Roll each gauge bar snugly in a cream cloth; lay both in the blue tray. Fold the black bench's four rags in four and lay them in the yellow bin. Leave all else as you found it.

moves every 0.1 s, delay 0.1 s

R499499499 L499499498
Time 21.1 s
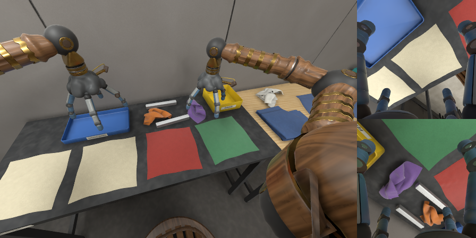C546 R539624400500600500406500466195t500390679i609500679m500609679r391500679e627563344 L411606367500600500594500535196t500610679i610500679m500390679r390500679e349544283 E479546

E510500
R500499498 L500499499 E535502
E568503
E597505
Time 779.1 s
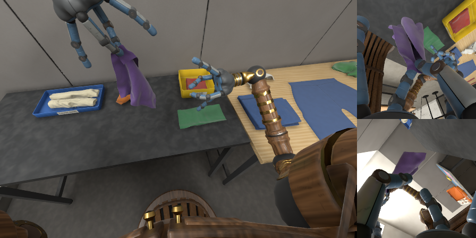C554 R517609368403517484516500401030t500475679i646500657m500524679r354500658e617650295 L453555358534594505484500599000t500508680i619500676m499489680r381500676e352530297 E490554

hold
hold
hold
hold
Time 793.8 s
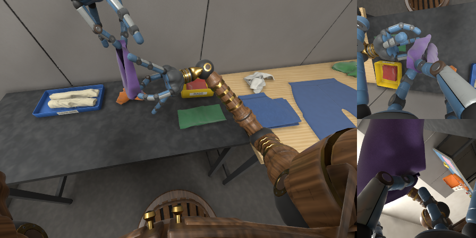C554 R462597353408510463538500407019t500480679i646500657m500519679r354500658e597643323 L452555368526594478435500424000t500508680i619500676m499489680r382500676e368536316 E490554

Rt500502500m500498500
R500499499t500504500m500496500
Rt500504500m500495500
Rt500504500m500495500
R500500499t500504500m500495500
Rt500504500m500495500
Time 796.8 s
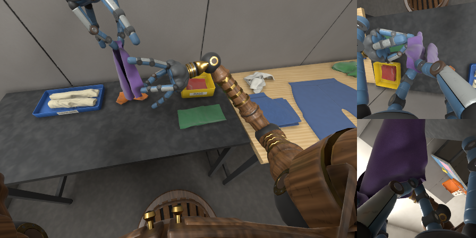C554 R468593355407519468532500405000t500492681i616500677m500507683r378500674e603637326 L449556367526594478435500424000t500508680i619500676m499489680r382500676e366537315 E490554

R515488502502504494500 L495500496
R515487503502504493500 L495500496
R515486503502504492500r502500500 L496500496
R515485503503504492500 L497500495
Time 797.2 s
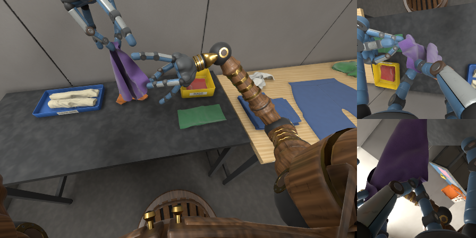C554 R474589357408529475526499404000t500492681i616500677m500507683r381500676e611628328 L446556365526594478435500424000t500508680i619500676m499489680r382500676e364537313 E490554

R515484503503504491500r502500501e518465511 L498501495
R515482503503505489500r502500501 L500501496
R515481503503504487500 L501502496
R515480504503503485500 L502505495
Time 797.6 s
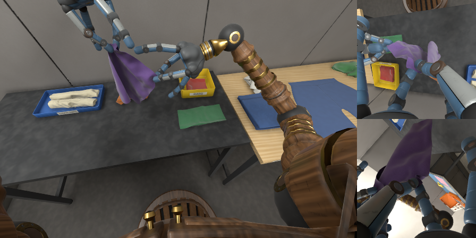C554 R481582359411543482519500402000t500492681i616500677m500507682r383500677e619613333 L446557364526594478435500424000t500508680i619500676m499489680r382500676e363538312 E490554

R515479504503504484500 L502507494499500499500
R514478504502504484500 L502509493
R513478503502502483500e501437515 L503510493499499498500e497508499
R510477503502502482500e497435514 L503511494498499498500e496508498
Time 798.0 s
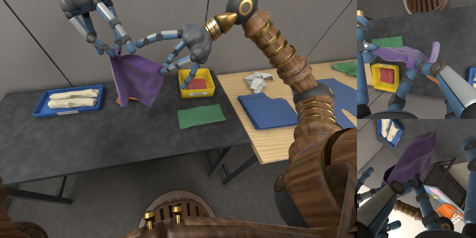C554 R489574362423563490513500401000t500492681i616500677m499507683r385500677e623589339 L447560362527594477435500424000t500508680i619500676m499489680r382500676e362541312 E490554

R508479502502502483500e491439512 L503512494498498497500
R504482500502501484500 L504513494497497496500
R501484499502502486500 L504513495496497496500m501513493
R499484500502501488500 L505513496496496495500
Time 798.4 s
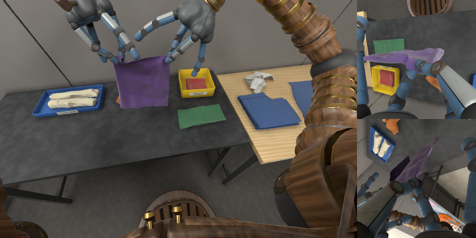C554 R493565364443582494510499400000t500492681i616500677m497507683r385500677e619557345 L449566360532591474438500421000t500508680i619500676m499489680r382500676e359546311 E490554

R499486499502501490500 L506514497495495494500
R500487498501500492500 L506515498495494493500
R500488498501500493500e489476502 L507516498495493492500
R500489499501500494500 L508516498495493491500
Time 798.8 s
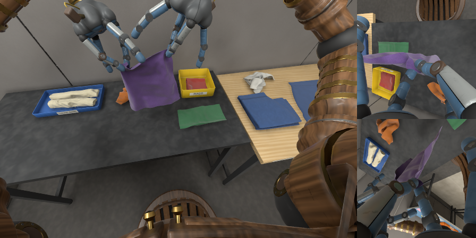C554 R494560364454589496509500400000t500492681i615500677m497508683r385500677e615547347 L452572359541586471444499417000t500508680i619500676m499489680r382500676e357553310 E490554

R500491498500499495500 L508515498495492490500t500489494i498500501m501515491r501500500
R499493499500499496500 L507514499495491489500t500488493m501517490r502500501
R499495499501499497500 L507513499496491489500t500487492m501519489
R500495499501499498500 L507512498496490488500t500486492i498500501m501521488
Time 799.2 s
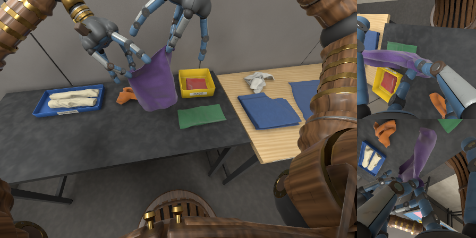C554 R494556364462592496510499400000t500493680i615500677m497508683r385500677e611538347 L456578359557577470454500411000t500508680i618500676m499489680r383500676e353566307 E490554

R500495498500498499500 L507512498497489488500t500487492m501519489
R499496498 L506511498497489488500t500486492m501520488r501500500e491533482
R500497499500498500500 L506510498498490488500t500484491m501522486
R500498499 L506510498498490488500
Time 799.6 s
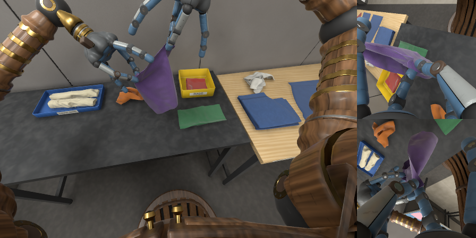C554 R493554364464593495512499401000t500494680i615500677m497509683r385500677e609537348 L460584359574564477469501405000t500508680i616500677m499490680r384500677e349581300 E490554

R500497499501499499500 L506509498498490489500
R499497498500498499500 L506508499498490489500
L506507499498491490500
R499499498500499500500 L505507499499492491500
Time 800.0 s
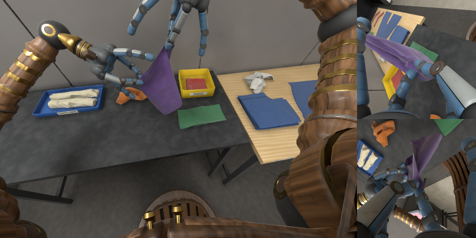C554 R493553364465594495514500401000t500494680i615500677m496509683r385500677e607536348 L463587359586549487484502401000t500508680i616500677m499489680r385500677e347596291 E490554

R500498499501499500500 L505506498499492492500
R500499498501498500500 L505506498498493492500
R499498498 L504505499499494493500
L503502499
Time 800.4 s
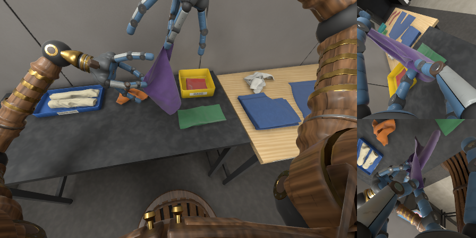C554 R493553364466594495517500401000t500494680i615500677m494509683r385500677e607536349 L466590359593536497497500400000t500508680i616500677m499489680r385500677e347610282 E490554

L501500499500499499500t500488493i499500500m501517490
Lt500492495m501512493
Li501500500r499500500
Lt500491495i503500499r498500499
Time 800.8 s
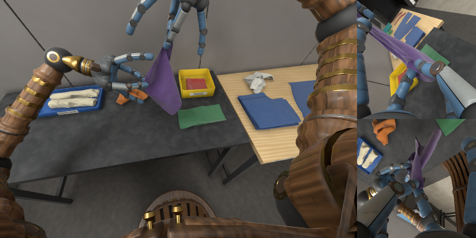C554 R492553364465594495517500401000t500494680i615500677m494509683r385500677e607536349 L466591359594534499499500400000t500508680i615500677m499489680r385500677e348611282 E490554

Lr498500499
R501500499500500499500 Lr498500499
Li501500499
hold
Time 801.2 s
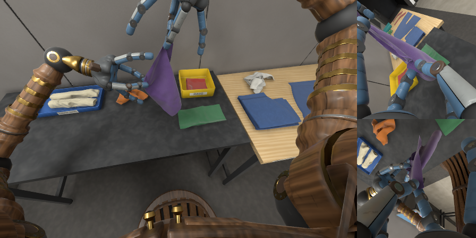C554 R492553364466594494517500401000t500494680i615500677m494509683r385500677e606536349 L466590359594534499499500400000t500508680i617500676m499489680r383500676e348611282 E490554

hold
Li501500500
hold
hold
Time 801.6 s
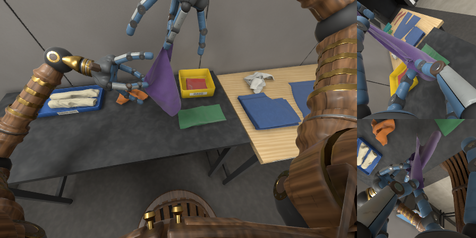C554 R492553364466594494517500401000t500494680i615500677m494509683r385500677e606536349 L466591359594534499499500400000t500508680i618500676m499489680r382500676e348611282 E490554

hold
hold
hold
hold
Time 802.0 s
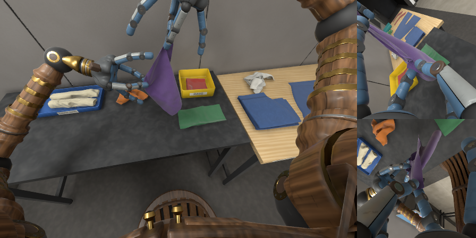C554 R492553364466594494517500401000t500494680i615500677m494509683r385500677e606536349 L466591359594534499499500400000t500508680i619500676m499489680r382500676e348611282 E490554

hold
hold
hold
hold
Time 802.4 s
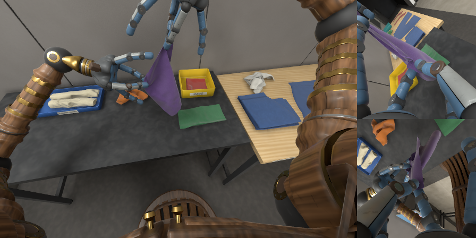C554 R492553364466594494517500401000t500494680i615500677m494509683r385500677e606536349 L466591359594534499499500400000t500508680i619500676m499489680r382500676e348611282 E490554

hold
hold
hold
L501500499t500494496i503500499m501510494r497500499
L502500499t500503498i513500493m501500497r487500493
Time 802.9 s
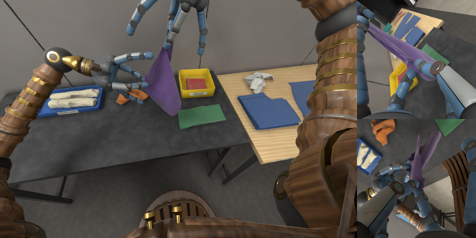C554 R492553364466594494517500401000t500494680i615500677m494509683r385500677e606536349 L466591359594534499499500400000t500508680i619500676m499489680r382500676e348611282 E490554

Lt500516501i523500485m501489499r480500488
L501500499500500501500t500515499i520500486m501485499
L501500499t500513500i513500490m500485501r485500489
L501500499i507500494m500492501r490500492
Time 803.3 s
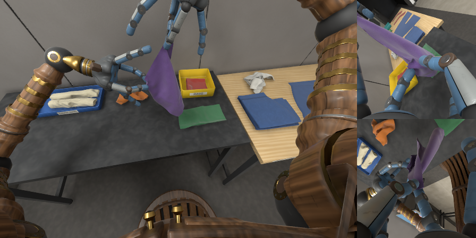C554 R492553364466594494517500401000t500494680i615500677m494509683r385500677e606536349 L466591359594535499499500400023t500522679i641500662m500479678r363500665e348611282 E490554

R500499498 L501501499
L501502500
L499503499500499498500
R501499499 L496505498500498497500e500509491
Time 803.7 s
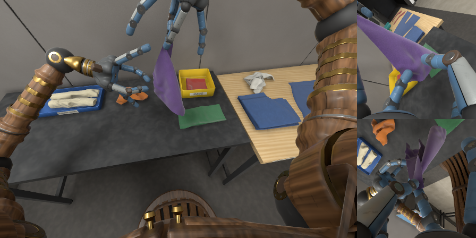C554 R492553364466594494517500401000t500494680i615500677m494509683r385500677e606536349 L466592360594534499499500400032t500526679i646500658m500474679r355500658e348611282 E490554

L492508497500497497500
L489511497501496496500
L490514497501496495500
L492514497500496495500
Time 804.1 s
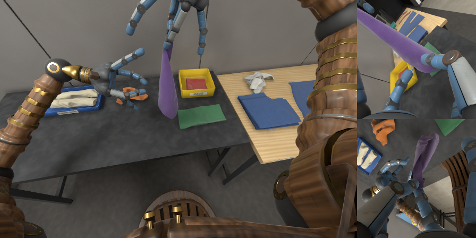C554 R492553364466594494517500401000t500494680i615500677m494509683r385500677e606536349 L462596359596528504504500400032t500526679i646500658m500474679r355500658e348618275 E490554

L494513497500496495500
L496514497500496495500
L496514498501496496500
L497513498501497497500
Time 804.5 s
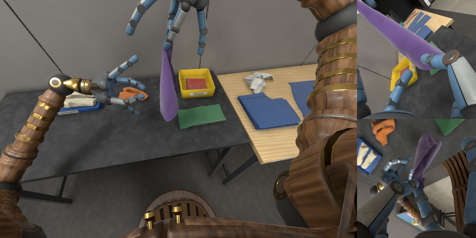C554 R492553364466594494517500401000t500494680i615500677m494509683r385500677e606536349 L459603359597520511511500401032t500526679i646500658m500474679r355500658e352631264 E490554

L498513497500497497500
L499512498500497497500
L500510498500498497500
L500508499500498498500
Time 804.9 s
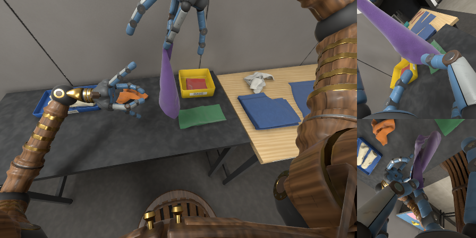C554 R492553364466594494517500401000t500494680i615500677m494509683r385500677e606536349 L459608358598515515515500401032t500526679i646500658m500474679r355500658e356639258 E490554

L501505499
hold
hold
hold
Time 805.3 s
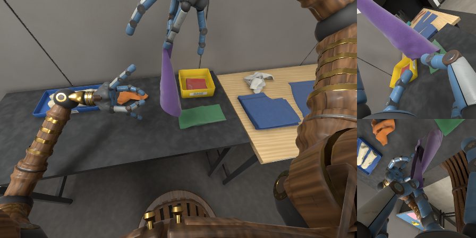C554 R492553364466594494517500401000t500494680i615500677m494509683r385500677e606536349 L459610358598514516516500401032t500526679i646500658m500474679r355500658e357640256 E490554

hold
hold
hold
hold
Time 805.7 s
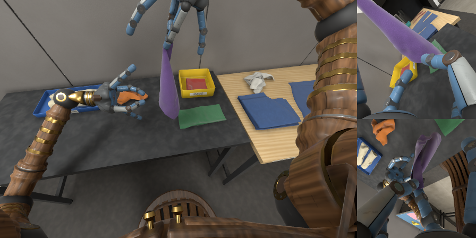C554 R492553364466594494517500401000t500494680i615500677m494509683r385500677e606536349 L459610358598514516516500401032t500526679i646500658m500474679r355500658e357640256 E490554

hold
hold
hold
hold
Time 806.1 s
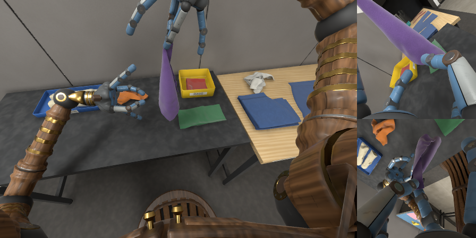C554 R492553364466594494517500401000t500494680i615500677m494509683r385500677e606536349 L459610358598514516516500401032t500526679i646500658m500474679r355500658e357640256 E490554

hold
hold
hold
hold
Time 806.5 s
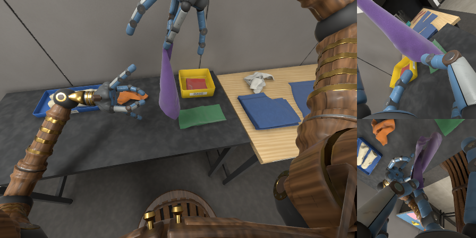C554 R492553364466594494517500401000t500494680i615500677m494509683r385500677e606536349 L459610358598514516516500401032t500526679i646500658m500474679r355500658e357640256 E490554

hold
hold
hold
hold
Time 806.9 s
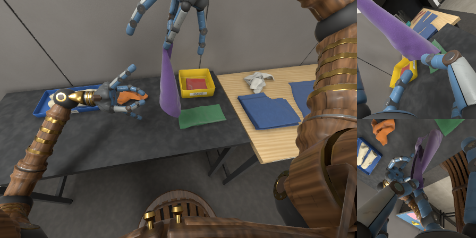C554 R492553364466594494517500401000t500494680i615500677m494509683r385500677e606536349 L459610358598514516516500401032t500526679i646500658m500474679r355500658e357640256 E490554

hold
hold
hold
hold
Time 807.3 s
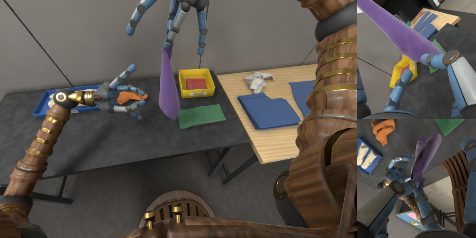C554 R492553364466594494517500401000t500494680i615500677m494509683r385500677e606536349 L459610358598514516516500401032t500526679i646500658m500474679r355500658e357640256 E490554

hold
hold
hold
hold
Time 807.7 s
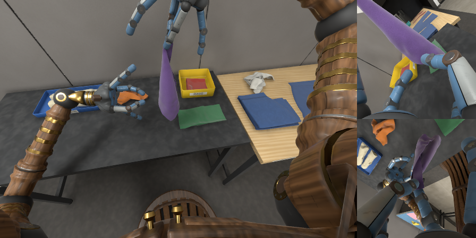C554 R492553364466594494517500401000t500494680i615500677m494509683r385500677e606536349 L459610358598514516516500401032t500526679i646500658m500474679r355500658e357640256 E490554

hold
hold
hold
hold
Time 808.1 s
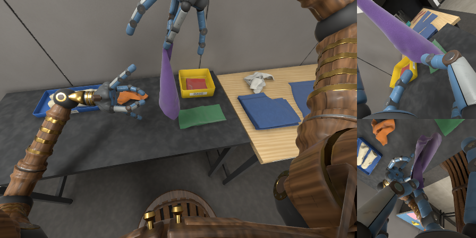C554 R492553364466594494517500401000t500494680i615500677m494509683r385500677e606536349 L459610358598514516516500401032t500526679i646500658m500474679r355500658e357640256 E490554

hold
hold
hold
hold
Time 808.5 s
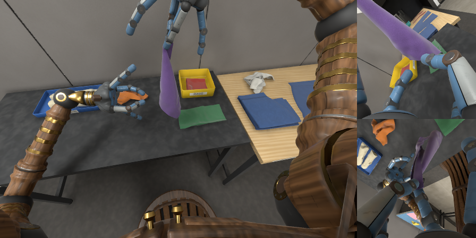C554 R492553364466594494517500401000t500494680i615500677m494509683r385500677e606536349 L459610358598514516516500401032t500526679i646500658m500474679r355500658e357640256 E490554

hold
R501499498500503500500
R501499498500507500500e504494496 L500500499
R501499498500511501500
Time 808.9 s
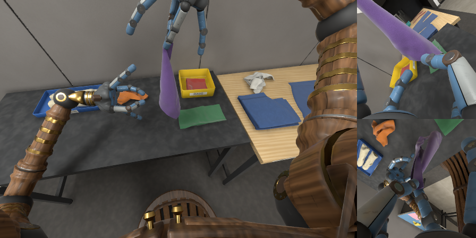C554 R492553364466594496511500401000t500494680i615500677m494509683r385500677e607534348 L459610358598514516516500401032t500526679i646500658m500474679r355500658e357640256 E490554

R501499497500514501500
R501499497500516500500 L501500499
R500500497500517500500e506485491 L500501499
R500500497500517500500
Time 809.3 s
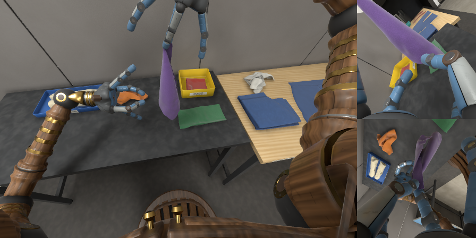C554 R492553363466594504488499401000t500495679i615500677m494509683r385500677e610529345 L458610358598514516516500401032t500526679i646500658m500474679r355500658e357640256 E490554

R501499497501517500500 L500500498
R501499496500517501500
R500499497500517501500 L500501499
R498501497500517500500e497490497
